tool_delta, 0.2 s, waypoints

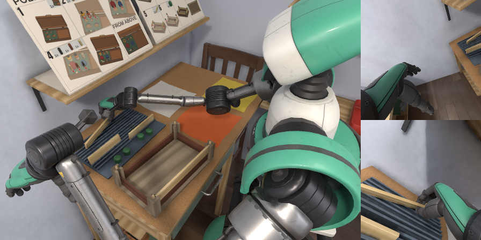R -316 692 819, -20 97 14, -80 -25 55, 3, tips 14 37 125, 23 53 124, 5 57 126, -13 77 121, -27 79 110. L -288 474 316, 0 100 0, 94 0 -33, 96, tips 15 12 123, 21 -106 124, 4 -106 125, -13 -107 122, -28 -104 102. Base. Camera 1585, 0 65 76, 100 0 0

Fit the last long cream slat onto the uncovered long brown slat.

R501498497501499500497t503506498i497490495m498500499r500500500l500500500 L500500500500500500500 B501500500
